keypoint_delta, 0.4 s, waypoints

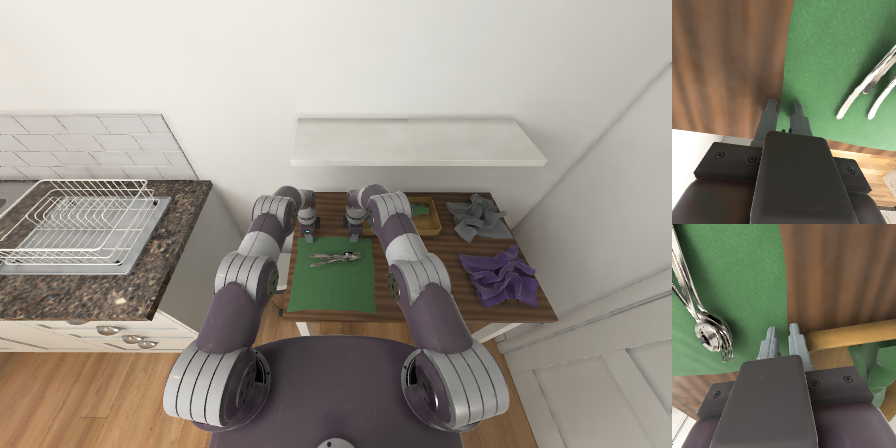R 72 814 567, 0 100 1, -1 -1 100, 18. L -106 823 572, 0 100 0, -1 0 -100, 22. Base. Head 0 52. Camera 836, 0 79 61, 100 0 0

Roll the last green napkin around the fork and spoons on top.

R500502499500500502500500494 L500504497500500509500500495 B500501500
